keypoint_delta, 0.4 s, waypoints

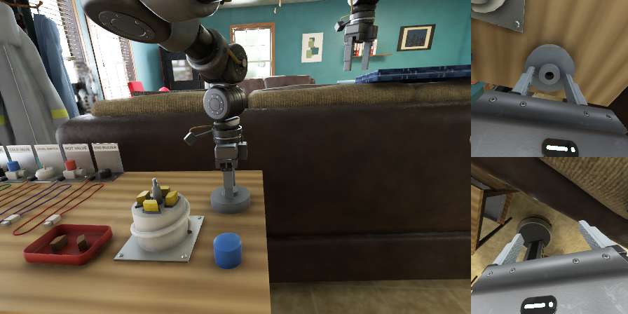R 400 -4 825, 0 100 0, 77 0 64, 110. L -26 266 526, 0 100 0, 5 0 100, 58. Camera 311, -2 33 94, 100 5 0

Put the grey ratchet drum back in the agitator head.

R500500500 L500504500
